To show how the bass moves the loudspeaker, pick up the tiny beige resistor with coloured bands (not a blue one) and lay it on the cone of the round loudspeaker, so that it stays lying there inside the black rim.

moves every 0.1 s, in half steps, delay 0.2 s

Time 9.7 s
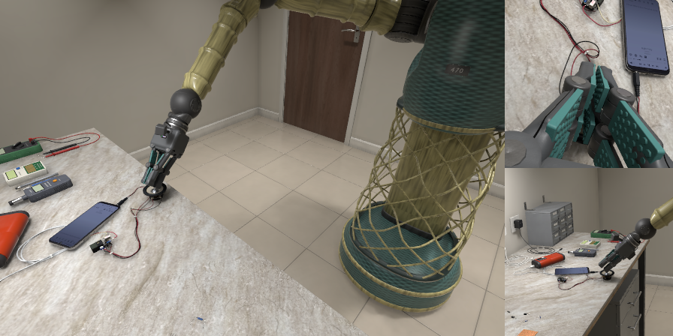C532 R432605399464569437413500549002e510496515

R503500499500500500510
R501500498500500500503
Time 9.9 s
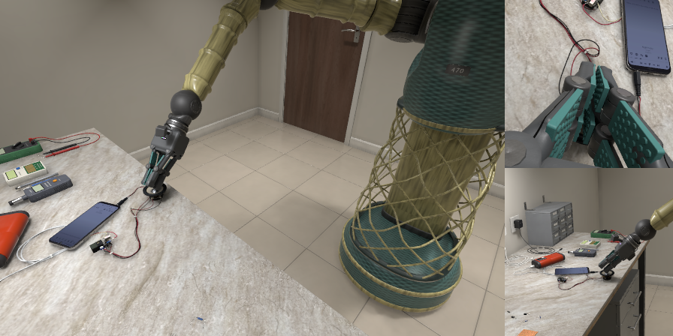C532 R432605399464568437413500549002e510496515

R501500498
hold
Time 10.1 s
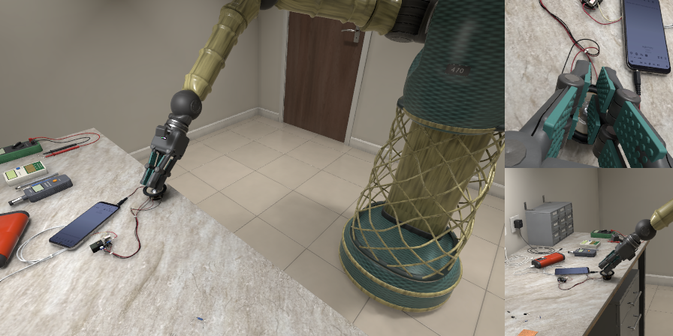C532 R432605399464568437413500549012e510496515

hold
hold
